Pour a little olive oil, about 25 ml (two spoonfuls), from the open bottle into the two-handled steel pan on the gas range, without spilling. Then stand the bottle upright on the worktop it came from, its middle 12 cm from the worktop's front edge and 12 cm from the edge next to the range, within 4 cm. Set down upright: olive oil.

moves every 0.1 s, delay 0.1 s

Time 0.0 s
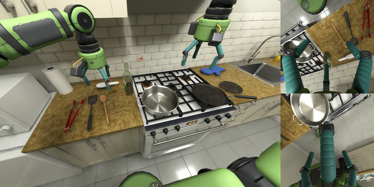C544 R555544340500600500597500523102e592502282 L456565336500600500403500477102e412521282

hold
L500501501
L501504504502503499500
L504509511504507497500
L507516519507513495500
L510522529511519493500e494523508
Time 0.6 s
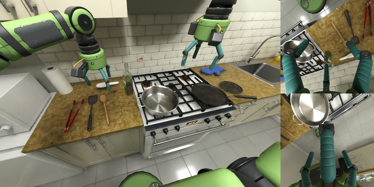C544 R555544340500600500597500523102e592502282 L457567338502600503402503482102e412523283

L513529537515525492500e493531510
L515533545520531491500e490539510
L517536550525535492500e489546509
L518536554530538493500e488551507
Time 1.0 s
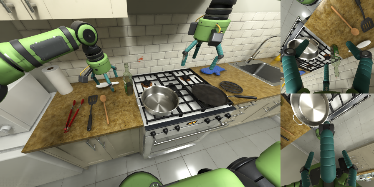C544 R555544340500600500597500523102e592502282 L461576350514597518402512513102e410533286

L517535556535540495500e487555504
L515533556539540498500e488559502
Re499499500 L511530554543540501500e487561497
L507526551546537505500e488561494
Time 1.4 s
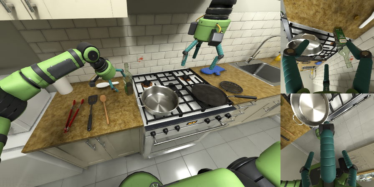C544 R555544340500600500597500523102e592502282 L466587367531585542416503555102e407550288

L501522545547534509500e488560489
L497518539547529513500e491558487
L493514532546525516500e493557484
L489512525544521518500e493551482
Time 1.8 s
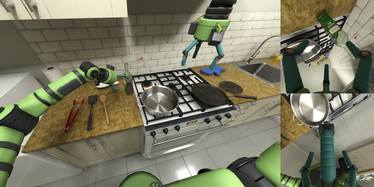C544 R555544340500600500597500523102e591501282 L466593380542563566440464572102e404567284

L488510518540517518500e494546481
L487508512535513518500e495538482
L487506508529509516500e497531484
L490505504522506513500e498524487
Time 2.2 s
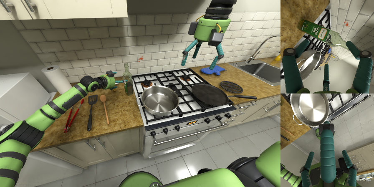C544 R555544340500600500597500523102e591501282 L463595384544544578459432561102e403577280

L493503502515504509500e499517491
L496502501509502505500e499510494
hold
hold
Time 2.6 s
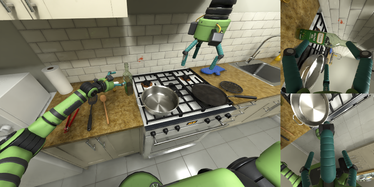C544 R555544340500600500597500523102e591501282 L461596385544534583469419550102e402583277

hold
hold
L503509508
L507518516499501500500
L513529528499502500500
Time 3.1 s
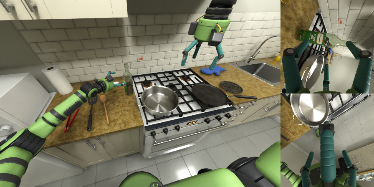C544 R555544340500600500597500523102e591501282 L461597386544534583469419549102e403584278

L518534536
L520534541
L520530542500501501500
L518523539501500501500
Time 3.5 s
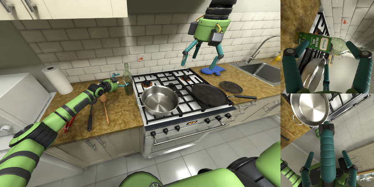C544 R555544340500600500597500523102e592501282 L466606395546535582470419551102e412583284

L515517535
L511511529
L511511521
L510509511
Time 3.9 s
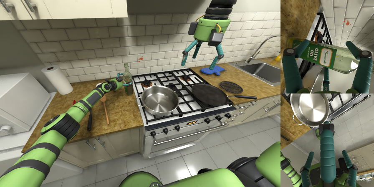C544 R555544340500600500597500523102e591501282 L471612407546534582471418550102e435581293

hold
hold
L501502501
hold
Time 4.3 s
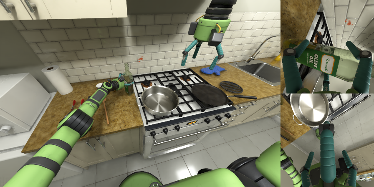C544 R555544340500600500597500523102e591501282 L473614409546534582471418550102e441579294

hold
hold
hold
hold
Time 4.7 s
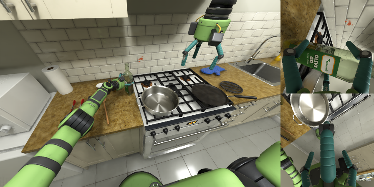C544 R555544340500600500597500523102e591501282 L473614409545534582471418550102e442579294

hold
hold
hold
L500500500500500500460
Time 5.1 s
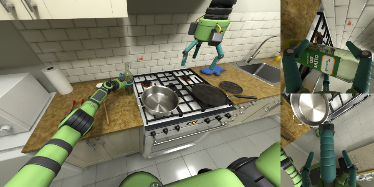C544 R555544340500600500597500523102e592501282 L473614409545534582471418550102e442579294

L500500500500500500460
L500500500500500500460
L499501500500500500490
L499501500500500500490
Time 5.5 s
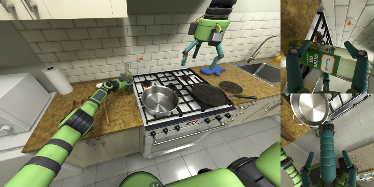C544 R555544340500600500597500523102e591501282 L473614409546534582471419550095e441579294

L499501500499500500490
hold
hold
hold
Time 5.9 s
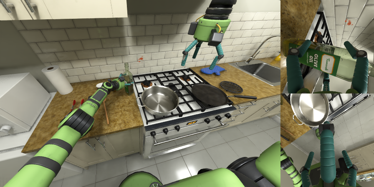C544 R555544340500600500597500523102e591501282 L473614409546534582471419550094e441579294

hold
hold
hold
L499491501500500500500
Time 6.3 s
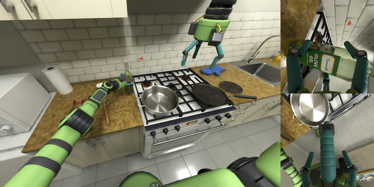C544 R555544340500600500597500523102e591501282 L473614409546534582471419550094e441579294

L500481501501500501500
L501472500503501506500
L504464499507502511500
L506467496509503516500
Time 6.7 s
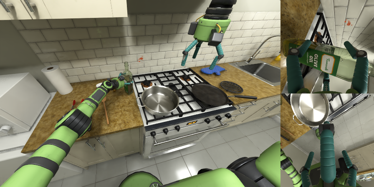C544 R555544340500600500597500523102e591501281 L473611409545535582472418550094e438579293

L507473494511504519500
L508478494511504521500
L509483494511504522500
L511485493511504522500
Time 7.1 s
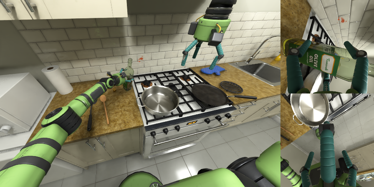C544 R555544340500600500597500523102e591501282 L475602408540535584493409541094e429574294

L513487492511504523500
L515488491511504523500
L516490490510503524500
L517492490510503524500
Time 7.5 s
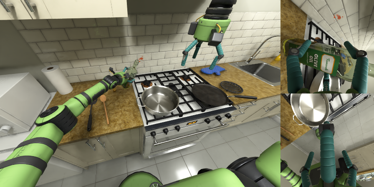C544 R555544340500600500597500523102e592501282 L479599406536535587517406531094e428574293

L519494489510503525500
L520497488509504525500
L522499487509504525500
L523500487508504525500
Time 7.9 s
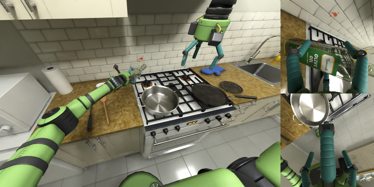C544 R555544340500600500597500523102e591501282 L484598403529535589542412521094e429575293

L523501487508504526500
L523502486507504526500
L523503486507504526500
L523505487506503525500e515493505
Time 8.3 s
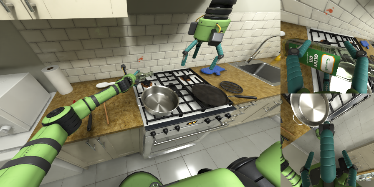C544 R555544340500600500597500523102e591501282 L490599399524535591562423513094e431575294

L521505488506503525500
L519506489505503523500
L515506490504503520500
L512505492503502517500
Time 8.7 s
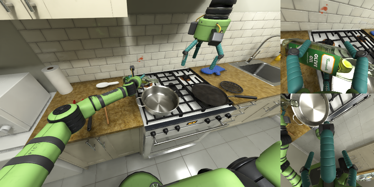C544 R555544340500600500597500523102e591501282 L497600396518535592580441506094e436573295

L508503494503502514500
L505502496502501510500
hold
hold
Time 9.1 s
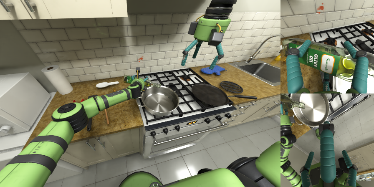C544 R555544340500600500597500523102e591501282 L500602394515534593589455503094e439572295

hold
hold
hold
hold
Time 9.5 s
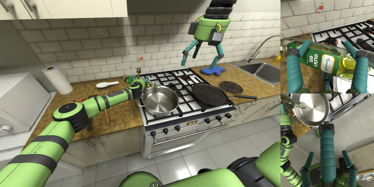C544 R555544340500600500597500523102e591501282 L500603394514535593590456503094e439572295

L501497498
hold
hold
hold
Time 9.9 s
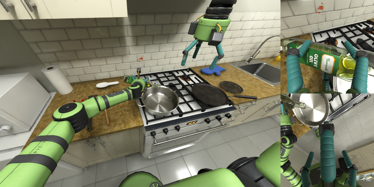C544 R555544340500600500597500523102e591501282 L500602394514535593590456503094e439572295

hold
L500498499501501503500
L500499499501502506500
L500499499501502508500
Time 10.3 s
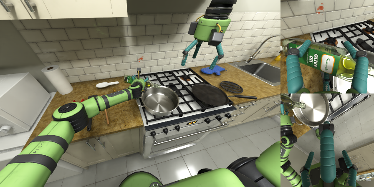C544 R555544340500600500597500523102e591501282 L500602394514534593590457502094e439572296

L500498499501502508500
L500498499501502506500
L500498499501502504500
hold
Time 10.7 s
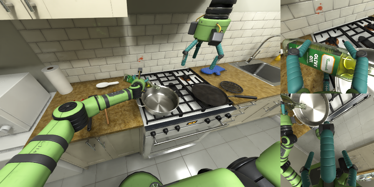C544 R555544340500600500597500523102e591501282 L500602394514535593593463500094e440571296

hold
L500498499501500501500
hold
hold
